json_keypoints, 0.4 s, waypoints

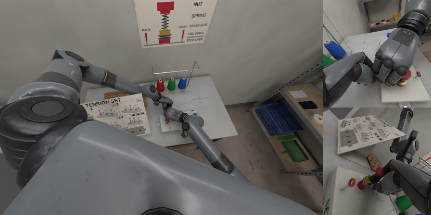R 403 102 58, 26 38 -89, 6 91 41, 0, tips 17 41 123, 24 51 124, 6 44 72, -13 40 64. L 431 109 58, -35 -22 -91, -74 66 12, 0, tips 15 -42 124, 24 -50 125, 6 -44 69, -13 -41 61. Base. Head 22 62. Camera 110 24 742, 44 17 -88, 37 -93 0
{"right": {"points": [372.0, 56.5, 164.5, 402.6, 93.1, 53.9, 403.9, 111.3, 62.1], "thumb": [16.9, 41.2, 123.1], "index": [23.8, 50.8, 124.1], "middle": [5.6, 43.7, 72.2], "ring": [-13.2, 40.2, 64.1]}, "left": {"points": [473.1, 134.6, 167.5, 424.1, 115.4, 59.2, 438.9, 102.1, 56.7], "thumb": [15.4, -42.0, 124.3], "index": [23.7, -50.2, 124.8], "middle": [5.6, -43.9, 69.1], "ring": [-13.3, -41.5, 61.2]}, "base": [0.0, 0.0, 0.000], "head": [0.380, 1.083]}

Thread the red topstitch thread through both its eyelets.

{"right": {"points": [373.0, 57.7, 164.3, 403.3, 94.5, 53.8, 404.5, 112.7, 62.0], "thumb": [17.3, 43.4, 122.5], "index": [23.5, 48.6, 123.5], "middle": [5.6, 43.7, 69.4], "ring": [-13.2, 40.7, 62.0]}, "left": {"points": [473.2, 134.6, 167.5, 424.2, 115.4, 59.2, 439.0, 102.1, 56.7], "thumb": [17.2, -47.6, 122.7], "index": [22.8, -44.8, 123.0], "middle": [5.6, -43.9, 69.7], "ring": [-13.2, -41.5, 61.1]}}
